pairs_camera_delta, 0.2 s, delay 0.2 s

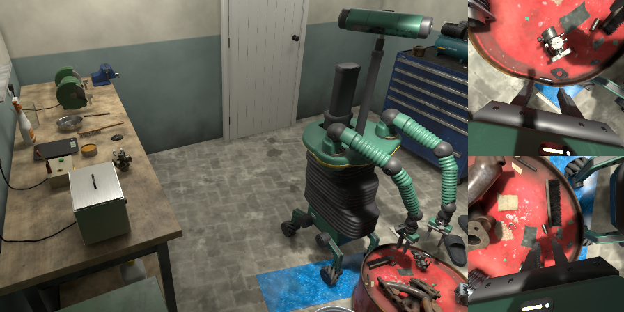R 945 524 1935, 0 84 55, -45 -49 75, 27. L 1149 493 1982, 0 84 55, -71 -39 59, 57. Base. Camera 1621, 0 -84 -55

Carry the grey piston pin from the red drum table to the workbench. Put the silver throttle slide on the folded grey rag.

R: position x=+0 y=+33 z=+22 | L: position x=+0 y=+33 z=+21 | base forward=+0 left=+0 turn_left=+0.0
